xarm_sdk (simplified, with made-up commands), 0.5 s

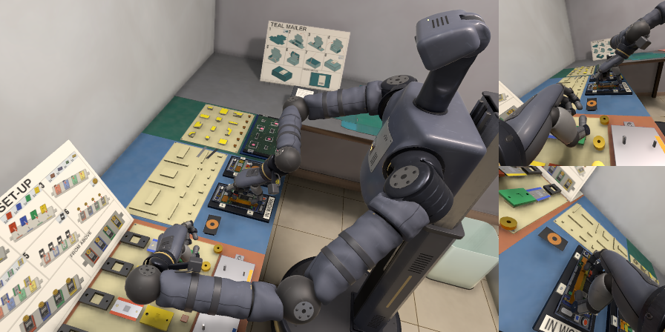R 455 79 21, 1 -2 -100, 100 3 1, 28, tips 15 17 108, 16 77 109, 6 44 67, -10 42 59, -22 40 54. L 520 309 69, -34 -53 -78, -43 82 -38, 4, tips 18 -34 107, 18 -61 108, 6 -43 73, -10 -40 66, -21 -39 59. Base. Camera 330 800 790, 13 -75 -65, -96 -25 10
right.set_servo_cartesian([455.4, 78.6, 21.1, 179.6, 1.2, 91.5])
right.set_gripper_position(252)
right.move_thumb(15.3, 16.8, 108.1)
right.move_index(15.8, 76.8, 109.0)
right.move_middle(6.3, 43.8, 66.9)
right.move_ring(-9.9, 41.9, 59.2)
right.move_little(-21.8, 40.4, 54.0)
left.set_servo_cartesian([519.9, 308.9, 69.2, -154.0, -30.3, -166.4])
left.set_gripper_position(32)
left.move_thumb(17.5, -33.6, 106.5)
left.move_index(18.0, -61.3, 107.8)
left.move_middle(6.1, -43.0, 73.4)
left.move_ring(-9.8, -40.4, 66.1)
left.move_little(-21.5, -39.4, 59.4)
base.move(0.0, 0.0, 0.0)

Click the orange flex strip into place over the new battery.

right.set_servo_cartesian([455.1, 81.7, 14.9, 179.6, 1.2, 90.7])
right.set_gripper_position(238)
right.move_thumb(15.4, 18.0, 107.9)
right.move_index(16.3, 75.6, 108.1)
right.move_middle(6.3, 43.8, 66.4)
right.move_little(-21.6, 40.5, 54.3)
left.set_servo_cartesian([520.0, 308.8, 69.3, -154.0, -30.3, -166.4])
left.move_thumb(17.6, -33.6, 106.4)
left.move_index(17.8, -61.0, 107.8)
left.move_middle(5.8, -43.5, 72.9)
left.move_ring(-9.8, -40.1, 65.8)
left.move_little(-21.4, -39.7, 59.0)
